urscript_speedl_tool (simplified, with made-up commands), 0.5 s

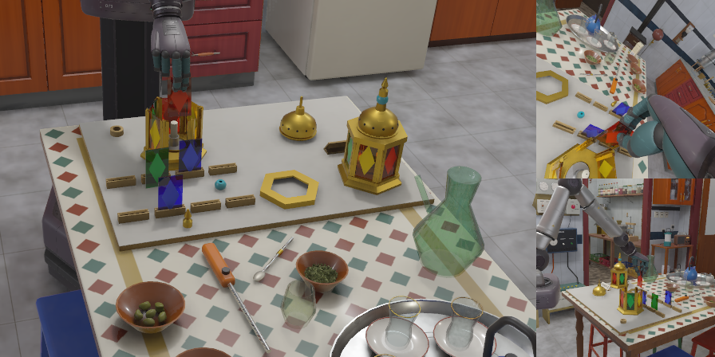R -120 818 1562, 4 100 -8, 22 -9 -97, 0, tips 15 39 123, 23 52 125, 6 52 125, -10 42 56, -22 41 51. Camera 1039, 4 55 83, 100 -8 0

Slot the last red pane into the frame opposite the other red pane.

speedl(in_tool([0.000, -0.001, 0.008, -0.01, -0.03, -0.04]), a=5)
rq_move(255)
set_thumb([0.000, 0.000, 0.000])
set_index([0.000, 0.000, 0.000])
set_middle([0.000, 0.000, 0.000])
set_ring([0.000, 0.000, 0.000])
set_little([0.000, 0.000, 0.000])
